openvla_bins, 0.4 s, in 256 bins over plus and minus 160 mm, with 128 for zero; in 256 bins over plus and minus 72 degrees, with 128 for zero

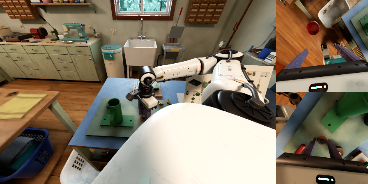R 33 136 557, 0 77 64, -50 -55 66, 50. L -310 197 87, 0 76 65, 57 -53 62, 128. Base. Head -55 40. Camera 495, 0 -76 -65

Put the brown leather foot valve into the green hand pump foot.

128 129 129 128 128 128 20 128 128 128 128 128 128 255 128 128 128 128 128
